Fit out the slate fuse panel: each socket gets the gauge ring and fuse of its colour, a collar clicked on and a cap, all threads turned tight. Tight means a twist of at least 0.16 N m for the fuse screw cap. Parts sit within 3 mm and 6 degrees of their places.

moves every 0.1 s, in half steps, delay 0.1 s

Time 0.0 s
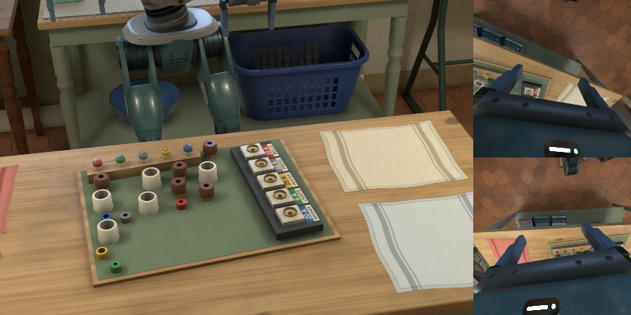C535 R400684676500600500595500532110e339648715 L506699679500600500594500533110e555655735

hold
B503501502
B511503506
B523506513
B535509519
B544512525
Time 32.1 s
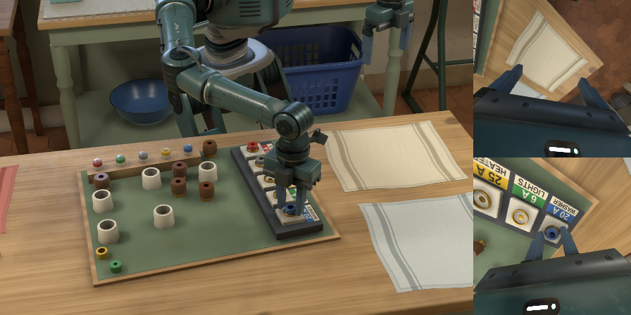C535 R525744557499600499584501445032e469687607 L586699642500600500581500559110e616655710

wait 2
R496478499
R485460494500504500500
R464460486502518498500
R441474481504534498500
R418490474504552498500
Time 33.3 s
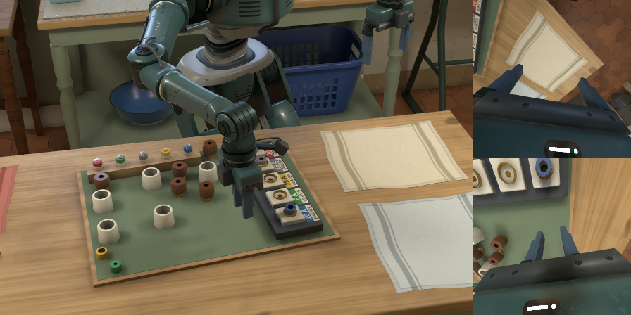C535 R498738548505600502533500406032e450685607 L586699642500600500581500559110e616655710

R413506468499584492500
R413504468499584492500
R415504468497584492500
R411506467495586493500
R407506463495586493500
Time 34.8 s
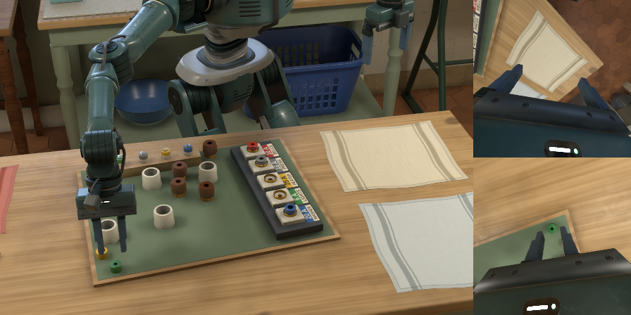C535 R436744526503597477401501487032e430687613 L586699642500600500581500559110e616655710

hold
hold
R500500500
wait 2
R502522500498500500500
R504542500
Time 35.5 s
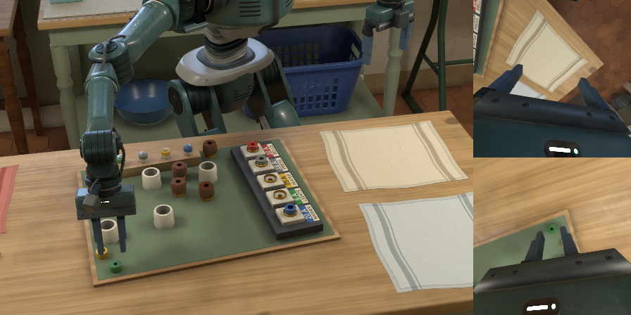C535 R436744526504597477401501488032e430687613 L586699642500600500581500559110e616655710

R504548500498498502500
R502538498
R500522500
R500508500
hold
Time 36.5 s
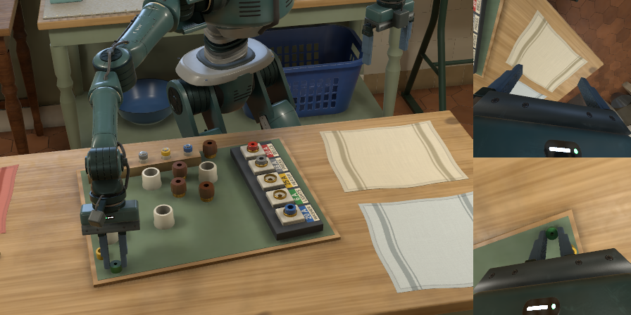C535 R436753525503597476401500487022e431690613 L586699642500600500581500559110e616655710

hold
R502478502
R508456503
R528446513
R550452526
R569470540
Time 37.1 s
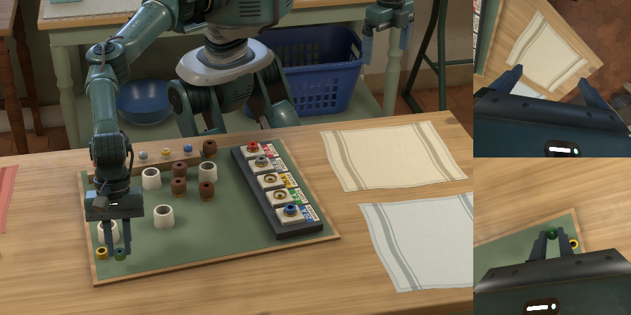C535 R440745527502597476401499487022e428688614 L586699642500600500581500559110e616655710

R583484548502500498500
R589496549e485492510
R593496551e494490503
R597496552
R595496553502500498500
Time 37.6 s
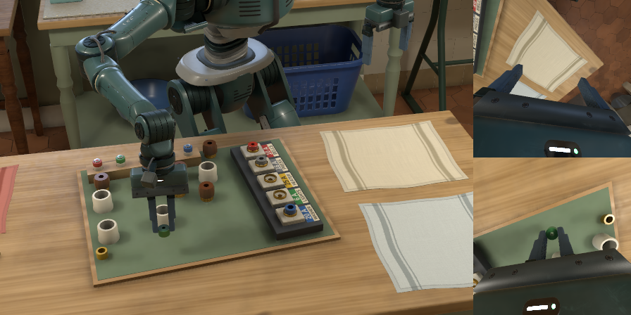C535 R465741541502597476401499487022e422685617 L586699642500600500581500559110e616656710

R593496553
R593496553
R593496553
R595494553
R593494551502500500500
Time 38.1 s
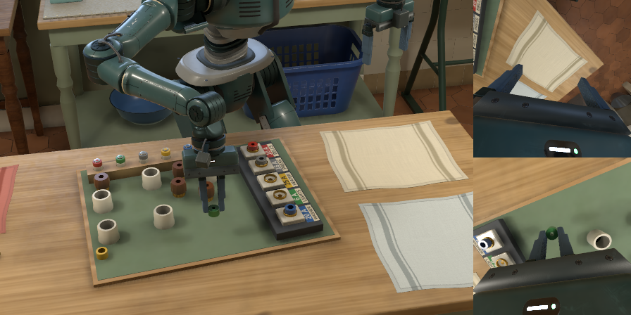C535 R487740554503597476401500488022e426686615 L586699642500600500581500559110e616655710

R595496553
R591496551
R589496551
R580496544
R565500536
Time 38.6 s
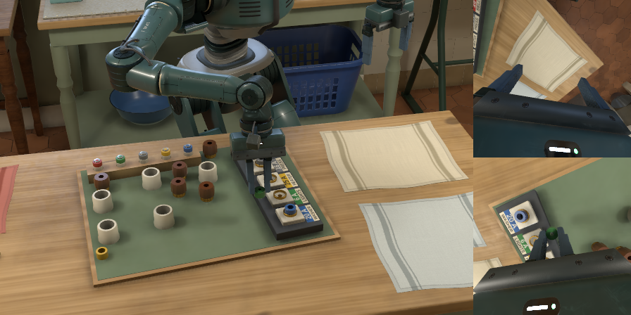C535 R511739567503597476401500488022e439688610 L586699642500600500581500559110e616655710

R548506528502500498500
R531512518
R517508508
R506504503
hold
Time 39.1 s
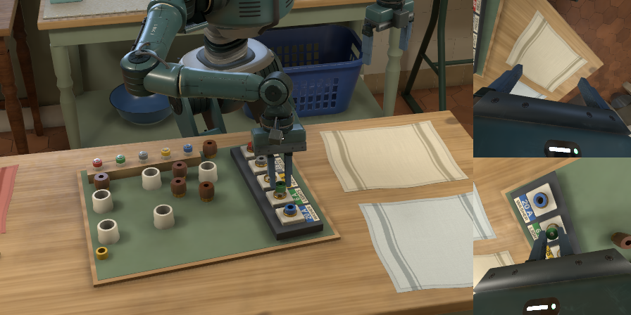C535 R520740572503597477401500488022e447689608 L586699642500600500581500559110e616655710

hold
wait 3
R498504498498500502500
R498510496
R498514498498500502500
R500512500
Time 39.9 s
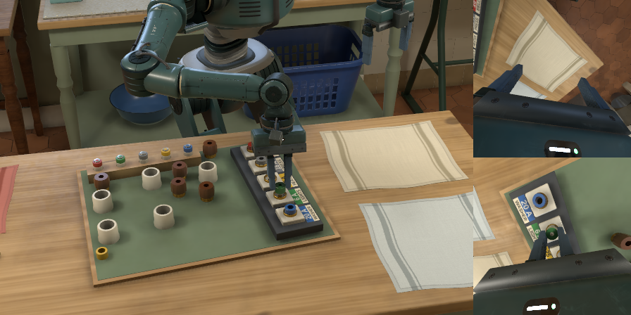C535 R520741572502597476401499488022e447690608 L586699642500600500581500559110e616655710

hold
R500502500
hold
hold
R500504500
R500508500
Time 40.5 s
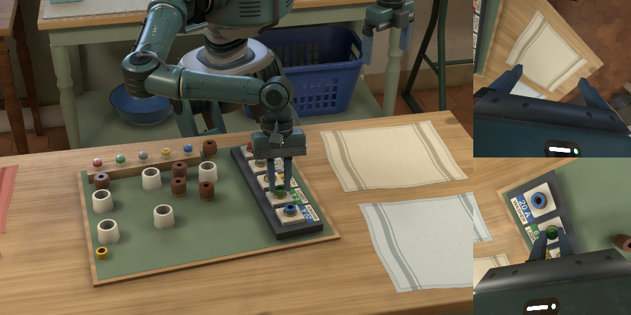C535 R520743572502597476401499488022e447690608 L586699642500600500581500559110e616655710

hold
R500502500
hold
hold
R500500500500500500510
hold
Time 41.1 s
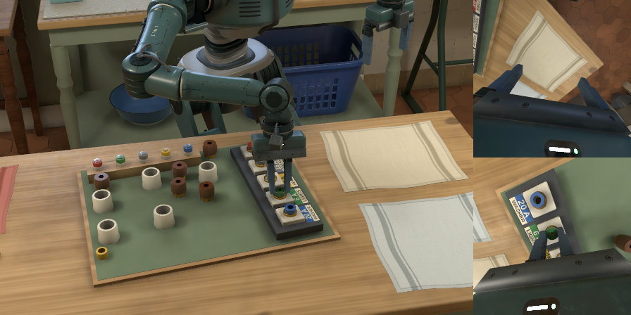C535 R520744572502597476401499488024e447691608 L586699642500600500581500559110e616655710

hold
hold
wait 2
R496478499e496484499
R487458496
R466456486
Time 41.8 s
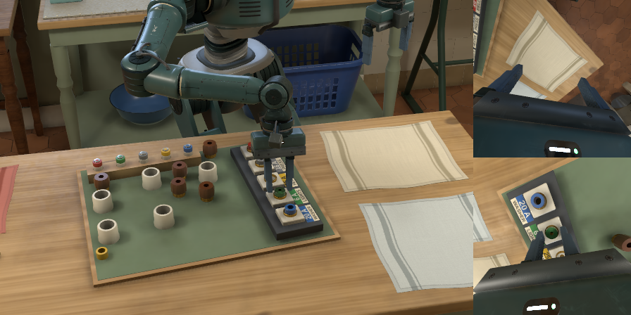C535 R519741572502597475401499488032e447690608 L586699642500600500581500559110e616655710

R440472475
R419488466502500500500
R409500465504500500500
R403506462
R400508460504500500500
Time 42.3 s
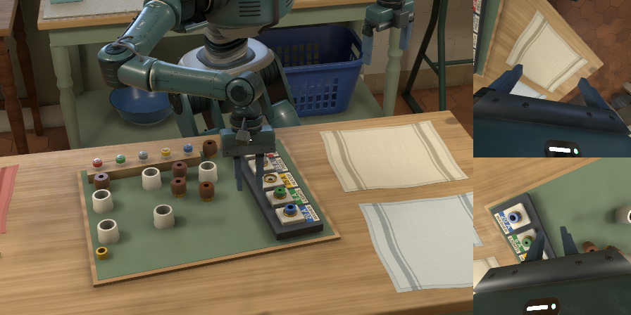C535 R501736565502597477401499488032e435686611 L586699642500600500581500559110e616655710

R398508460504500501500
R398508460504502501500
R398508460
R398506460504500500500
R398506460504500501500
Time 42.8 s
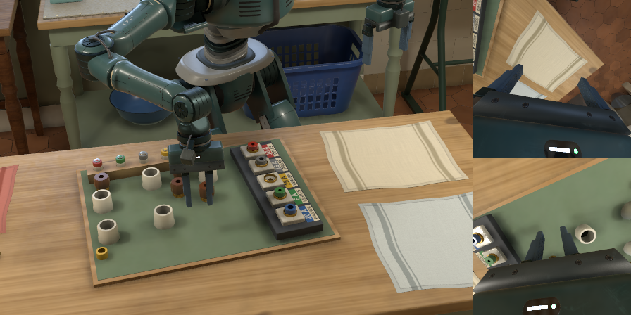C535 R474738554502598481401500488032e421685617 L586699642500600500581500559110e616655710

R398508460504500501500
R398508460504500501500
R398506460
R398506460502500500500
R403508462502500502500
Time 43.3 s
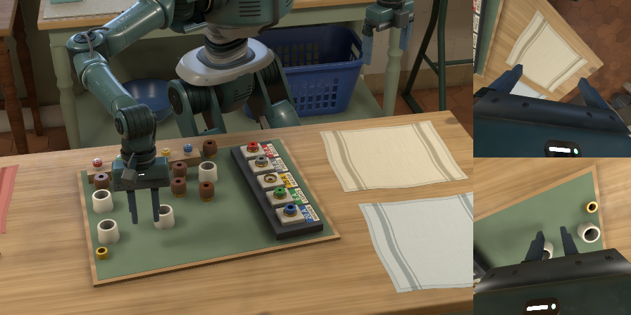C535 R448740544502599485401500488032e416684621 L586699642500600500581500559110e616655710

R413508466502502502500
R428508473
R447512478
R462514485500500502500
R481510492
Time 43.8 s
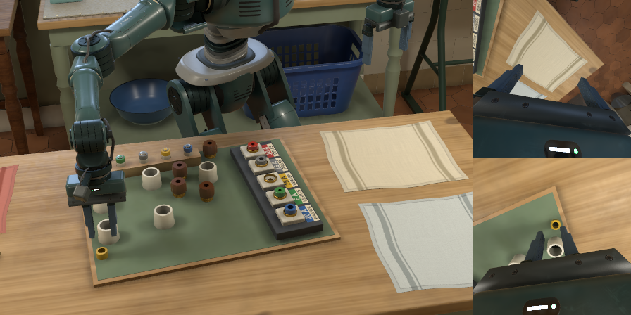C535 R429743537503599487401501488032e419685619 L586699642500600500581500559110e616655710

hold
R500500500
R500500500500500500500
hold
hold
hold
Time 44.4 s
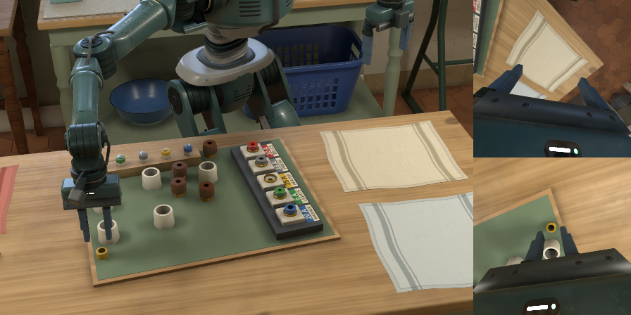C535 R427744536502599487401500488032e421686618 L586699642500600500581500559110e616655710

R502522500
R504542500
R502550498e510508499
R502540500
R500520500
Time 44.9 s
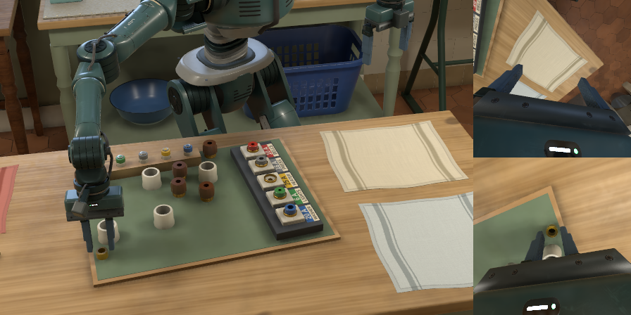C535 R428752536502599487401500488032e422687617 L586699642500600500581500559110e616655710

R500508500
hold
R500500500498500500481
hold
hold
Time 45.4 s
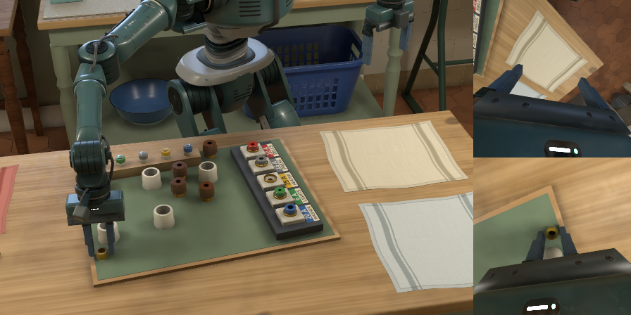C535 R428753536502599486401500488025e422688617 L586699642500600500581500559110e616655710

hold
hold
hold
R502476502
R508454503
R530446516
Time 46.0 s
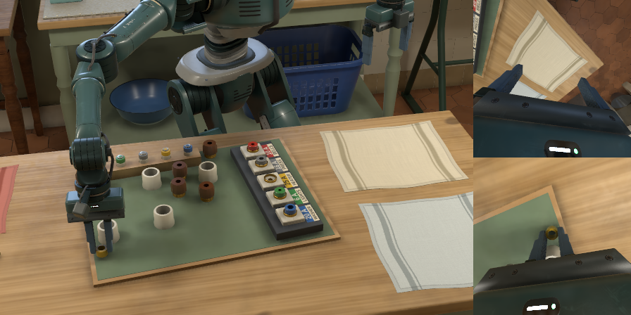C535 R428750536502599486401500488023e421687618 L586699642500600500581500559110e616655710

R556454531
R576470543
R589486551
R593496555
R596498557502500498500
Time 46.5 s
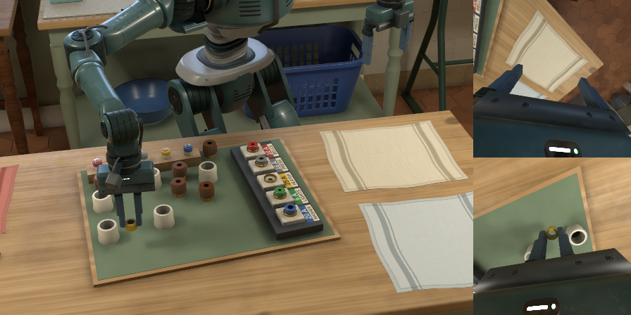C535 R445742546501599486401499488023e415683622 L586699642500600500581500559110e616655710

R596496557
R598496558
R598496558
R598498558
R596498557
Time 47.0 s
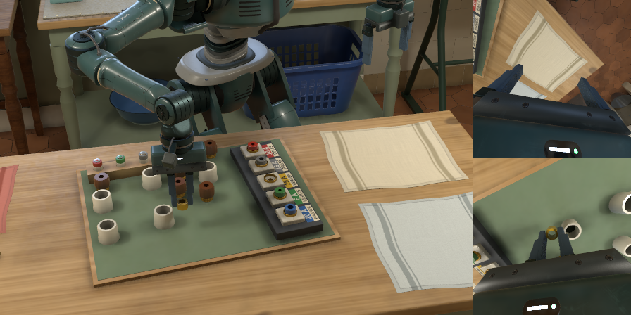C535 R470741561501599485401499489023e415684621 L586699642500600500581500559110e616655710

R598496558
R596494557e541504475
R596496557e545502474
R596496559
R592496555
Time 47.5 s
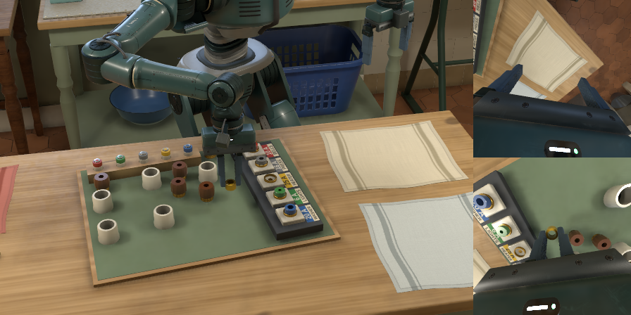C535 R496740576501599485401499489023e425685615 L586699642500600500581500559110e616655710

R583498548502500498500
R572500541
R552506532
R537510522
R518510512
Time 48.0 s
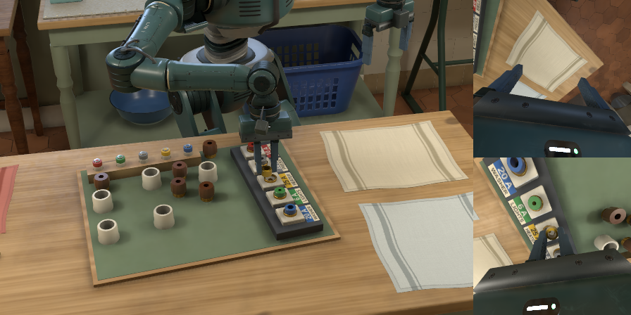C535 R514740586502599486401500489023e439688610 L586699642500600500581500559110e616655710

hold
hold
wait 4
R500504500
R500510500
R500514500
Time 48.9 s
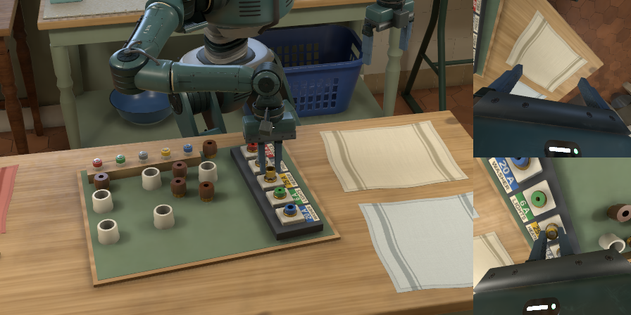C535 R515741587502599486401500489023e441689610 L586699642500600500581500559110e616655710

R500512500
hold
R500502500
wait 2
R500504500
R500506500
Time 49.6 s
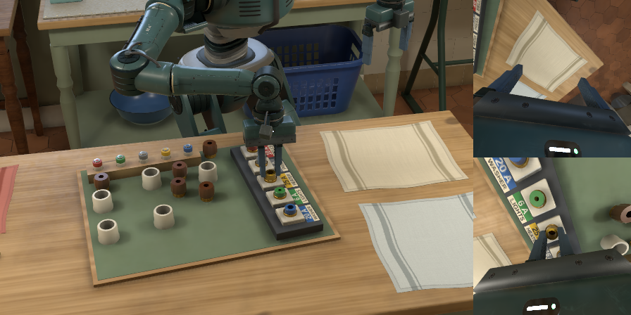C535 R515743587502599486401500489023e441690610 L586699642500600500581500559110e616655710

R500506500
hold
hold
R500500500500500502510
hold
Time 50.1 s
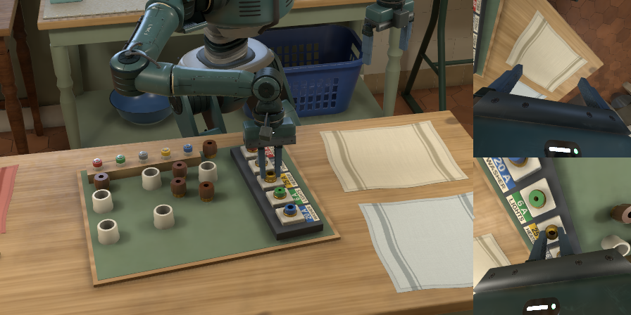C535 R515744587502599486401500489023e441690610 L586699642500600500581500559110e616655710

R500500500500500500500
hold
hold
hold
hold
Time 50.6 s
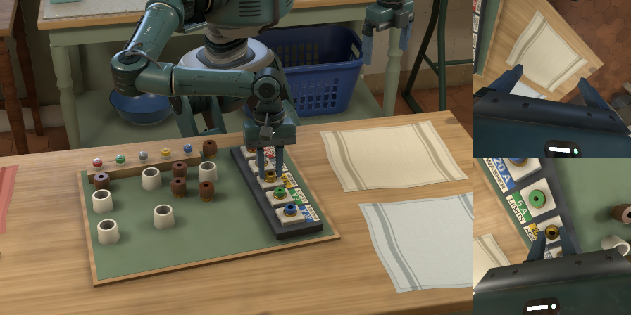C535 R515744587501599486401500489032e441690610 L586699642500600500581500559110e616655710

hold
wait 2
R496478500
R486458504
R463456513
R438470520502500500500
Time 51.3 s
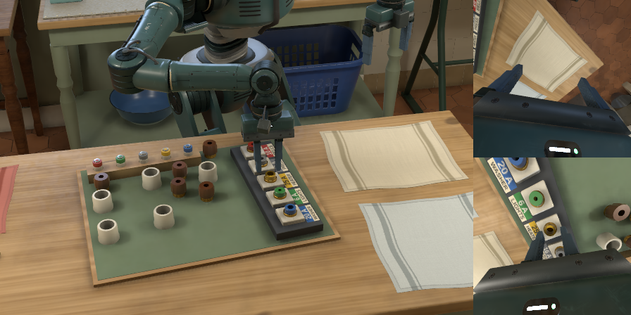C535 R513739588501599486401500488033e440689610 L586699642500600500581500559110e616655710

R419486526506500501500
R407496530506500501500
R400502535506500501500
R396502535506500501500
R396502535508502501500
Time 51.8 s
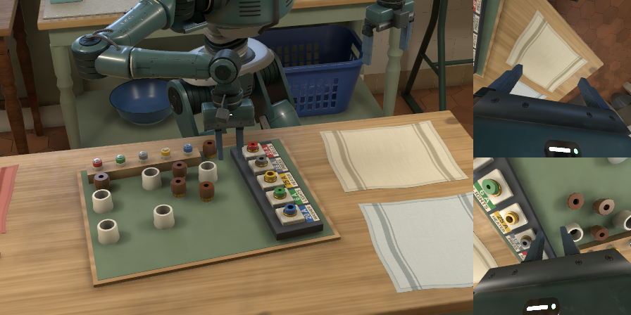C535 R490737596501599490401500488033e419684619 L586699642500600500581500559110e616655710

R395500533508502501500
R396502535508500501500
R398502535508500501500
R398502535508500501500e439466590
R399500533506500501500e451470591
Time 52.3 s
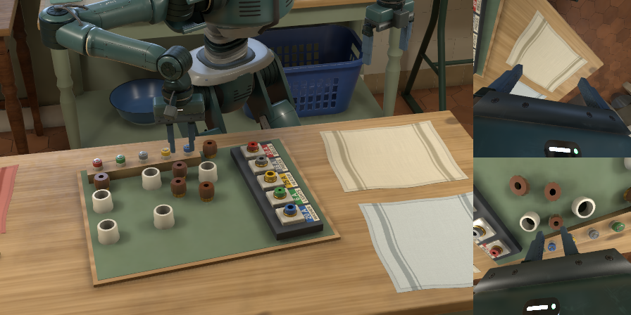C535 R463737605501600497401500489033e398676639 L586699642500600500581500559110e616655710

R413502527504500501500e462474581
R424504524e474476570
R444508517502500502500e482484551
R461512513
R481510506
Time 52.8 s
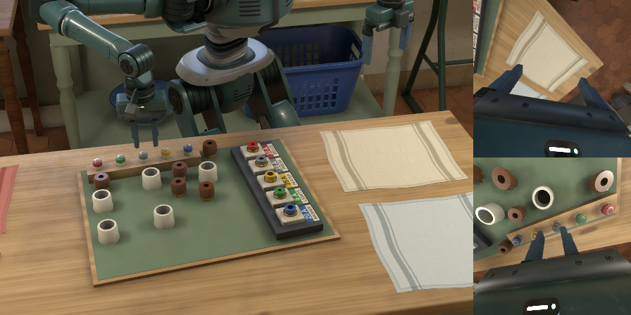C535 R443739612500600500401500489033e388669659 L586698642500600500581500559110e616655710

hold
hold
hold
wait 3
R500520498
R498538498500502500500
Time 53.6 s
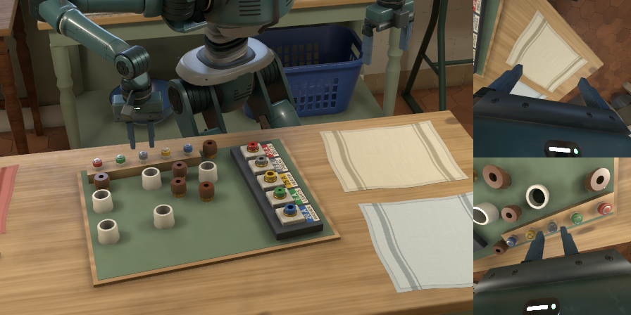C535 R442740612500600500401500489033e388668661 L586699642500600500581500559110e616655710

R498544500
R500536500500500500500
R500520500
R500506500
hold
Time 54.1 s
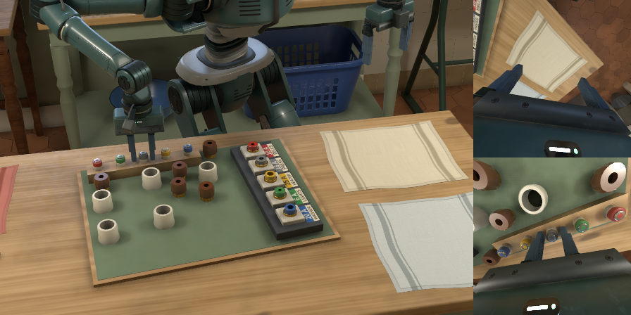C535 R441748612500600500401500489033e389668658 L586699642500600500581500559110e616655710

R500500500500500500479
R500500500
hold
hold
hold
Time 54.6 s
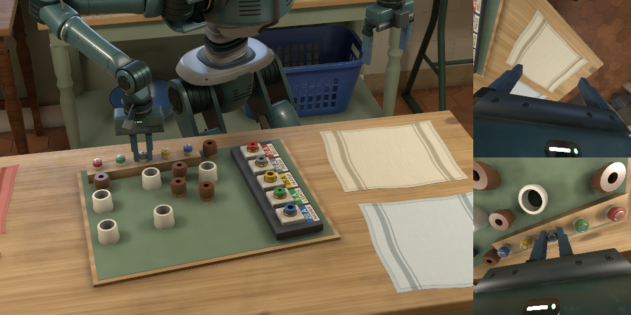C535 R441748612499600500401500490021e389668658 L586699642500600500581500559110e616655710

hold
R500476500
R502448500
R506424497
R514416496e497508506
R540434495
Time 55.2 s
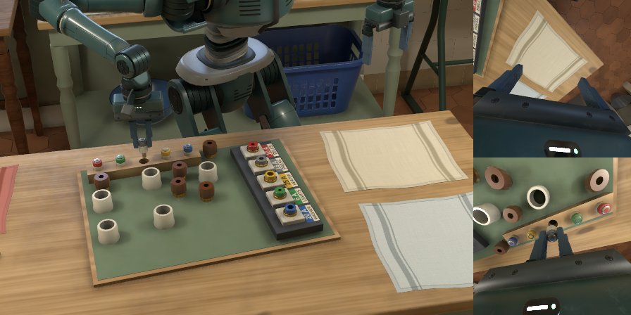C535 R442737612500600500401500490021e388668661 L586699642500600500581500559110e616655710

R569458491
R593484488
R607498487
R611504486
R615506486
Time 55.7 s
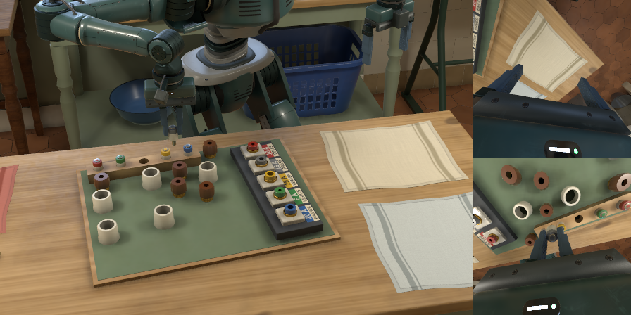C535 R466729609499600500401499489021e398676639 L586699642500600500581500559110e616655710

R615506486
R615506486
R613504486500500498500
R609504486e601520435
R599504488e594512448
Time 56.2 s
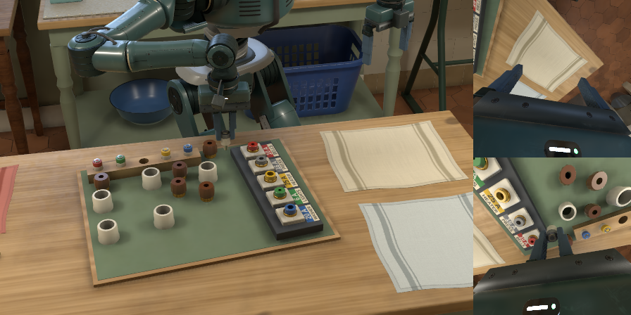C535 R496730605499600500401499490021e423684617 L586699642500600500581500559110e616655710

R585504489e584512461
R562510492
R542516495
R520512498
R506504499
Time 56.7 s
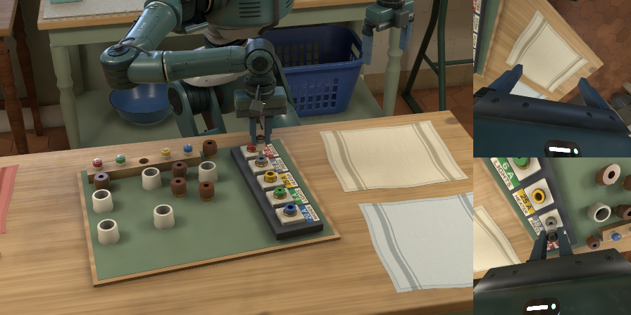C535 R511733603499600500401499489021e437687611 L586699642500600500581500559110e616656710

hold
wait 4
R500506500500502502500
R498512500499502504500
R498514500
R500512500
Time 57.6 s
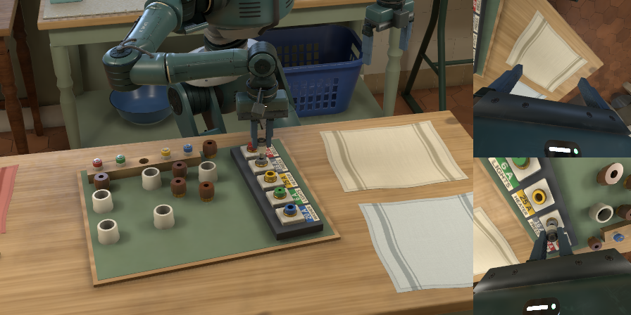C535 R511734603498600499400498490021e438688610 L586699642500600500581500559110e616656710

hold
hold
hold
R500508500
R500514500
R500518500
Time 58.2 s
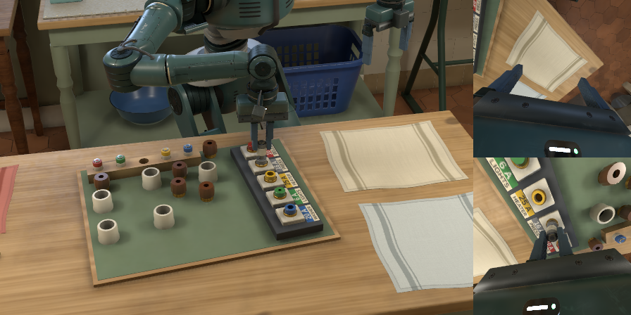C535 R511736603498600499400498490021e438688610 L586699642500600500581500559110e616656710

R500516500
hold
R500502500
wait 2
R500502500500500500510
hold
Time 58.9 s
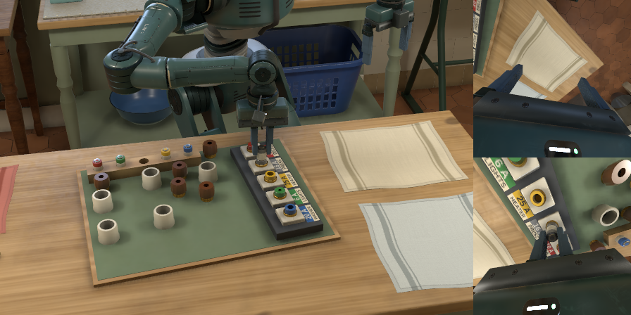C535 R511739603498600499400498490021e438689610 L586699642500600500581500559110e616656710

hold
hold
hold
hold
R500478500
R496456500
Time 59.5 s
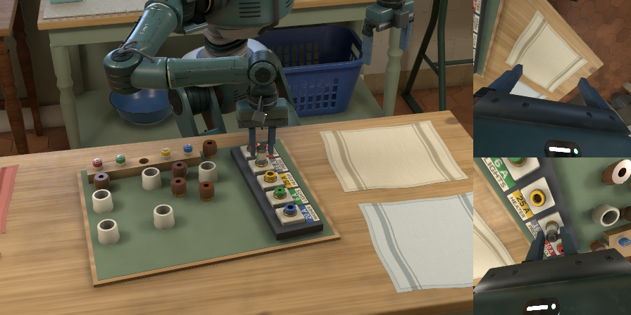C535 R511739603498600499400498490031e438689610 L586699642500600500581500559110e616656710

R482442502
R465446506
R441470513
R422498518502500500500
R406514520
